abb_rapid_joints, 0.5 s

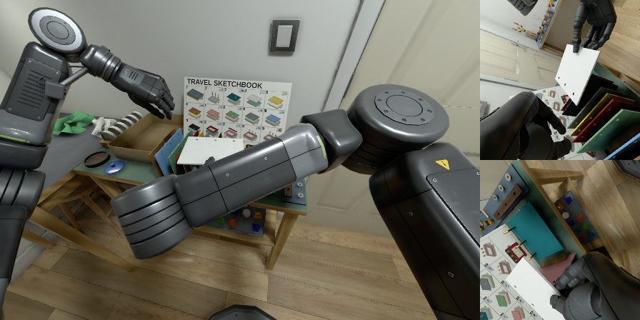R joints 117 -6 -91 112 58 -105 -76, 452 100 982, 99 10 -3, -2 -14 -99, 0, tips 16 42 124, 20 56 125, 5 53 125, -13 50 121, -28 52 109. L joints 94 44 -41 77 101 -96 -70, 581 255 1039, 42 -6 -91, 14 99 0, 1, tips 15 -35 125, 16 -58 126, 7 -44 74, -10 -41 66, -22 -39 60. Torso joints 172. Base. Head 4 33. Camera 173 8 1258, 73 6 -68, 7 -100 -1
T_ROB_R: MoveAbsJ [116.7,-6.0,-91.5,111.6,57.7,-104.6,-75.7], vmax, fine, tool0;
T_ROB_R: g_MoveTo 0.0;
T_ROB_R: Set_thumb [16.2,41.6,123.8];
T_ROB_R: Set_index [20.2,55.8,125.4];
T_ROB_R: Set_middle [4.6,53.4,124.6];
T_ROB_R: Set_ring [-12.8,49.7,121.4];
T_ROB_R: Set_little [-28.0,51.7,109.4];
T_ROB_L: MoveAbsJ [93.9,44.1,-41.2,76.7,101.1,-96.4,-70.4], vmax, fine, tool0;
T_ROB_L: g_MoveTo 1.1;
T_ROB_L: Set_thumb [15.4,-34.9,124.8];
T_ROB_L: Set_index [15.7,-58.3,125.7];
T_ROB_L: Set_middle [6.6,-43.7,73.8];
T_ROB_L: Set_ring [-9.9,-40.7,65.6];
T_ROB_L: Set_little [-21.6,-38.7,59.5];
Set_torso [172.5];
Set_base [0.0,0.0,0.0];
Set_head [3.9,32.7];

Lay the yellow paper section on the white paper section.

T_ROB_R: MoveAbsJ [120.7,-1.5,-100.9,121.9,68.1,-103.9,-57.0], vmax, fine, tool0;
T_ROB_R: g_MoveTo 0.2;
T_ROB_R: Set_thumb [16.2,59.6,115.8];
T_ROB_R: Set_index [20.0,44.0,120.7];
T_ROB_R: Set_middle [4.7,49.8,123.2];
T_ROB_R: Set_ring [-12.5,48.1,120.8];
T_ROB_R: Set_little [-27.9,52.3,109.4];
T_ROB_L: MoveAbsJ [86.5,42.9,-43.0,86.9,98.0,-88.1,-64.6], vmax, fine, tool0;
T_ROB_L: Set_thumb [15.8,-35.5,124.8];
T_ROB_L: Set_index [15.5,-58.2,125.7];
T_ROB_L: Set_middle [6.6,-43.7,73.9];
T_ROB_L: Set_little [-21.4,-38.7,59.6];
Set_torso [174.1];
Set_base [0.0,-0.1,0.0];
